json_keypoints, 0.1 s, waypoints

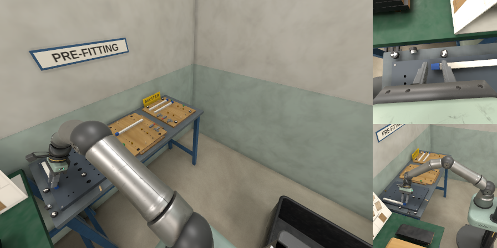R 686 217 44, -1 57 -82, 100 1 0, 31. Base. Camera -13 84 675, 49 -60 -63, -78 -63 0
{"arm": {"points": [687.3, 147.9, 142.4, 660.7, 216.6, 44.2, 712.2, 216.9, 44.0]}, "base": [0.0, 0.0, 0.000]}

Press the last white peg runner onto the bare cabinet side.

{"arm": {"points": [686.6, 152.4, 130.2, 660.8, 221.1, 31.8, 712.3, 221.1, 31.8]}, "base": [0.0, -0.3, 0.000]}
